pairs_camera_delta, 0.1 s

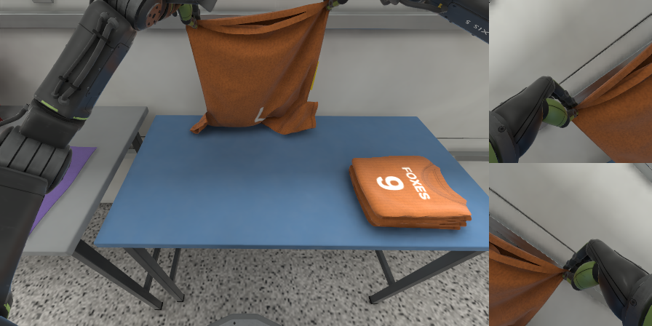R 188 -358 477, -9 0 100, -10 -99 -1, 0, tips 17 35 124, 21 49 125, 4 46 125, -13 47 122, -28 48 110. L -116 -335 506, 9 2 100, -10 99 -1, 0, tips 16 -35 123, 22 -49 125, 6 -48 126, -12 -47 122, -27 -48 109. Base. Head 0 47. Camera 1269, 0 -68 -73

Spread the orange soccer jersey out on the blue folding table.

R: position x=-1 y=-10 z=-17 rotation rx=+0.4 ry=+0.0 rz=+0.0 thumb thumb_x=+4 thumb_y=+35 thumb_z=-18 index index_x=-3 index_y=-23 index_z=-12 middle middle_x=+1 middle_y=-9 middle_z=-5 ring ring_x=+0 ring_y=+1 ring_z=+0 | L: position x=+0 y=+3 z=-3 rotation rx=-0.1 ry=-0.1 rz=+0.0 thumb thumb_x=+4 thumb_y=-36 thumb_z=-18 index index_x=-3 index_y=+22 index_z=-11 middle middle_x=-1 middle_y=+12 middle_z=-7 ring ring_x=+0 ring_y=+0 ring_z=+0 little little_x=+0 little_y=+0 little_z=+0 | base forward=+0 left=+0 turn_left=+0.0 | head pan=-0.1 tilt=+0.1
